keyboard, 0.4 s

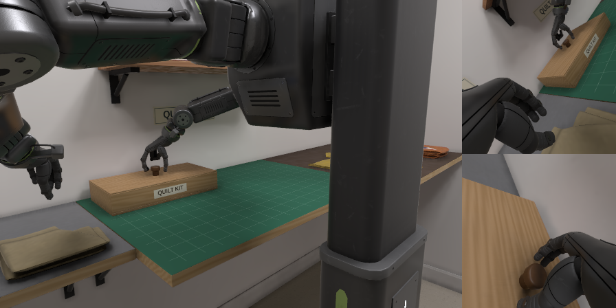R -263 245 1044, -2 100 0, -99 -2 13, 53, tips 12 7 105, 20 72 106, 6 72 106, -9 34 55, -18 33 50. L -373 186 621, -5 96 29, 17 30 -94, 22, tips 13 -22 104, 18 -56 105, 3 -57 105, -10 -57 102, -24 -59 92. Base. Camera 336, 0 19 98, 100 2 0

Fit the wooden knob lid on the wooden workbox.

R> d33 r49 s38 i1 j4 z7 ring 0 -1 1
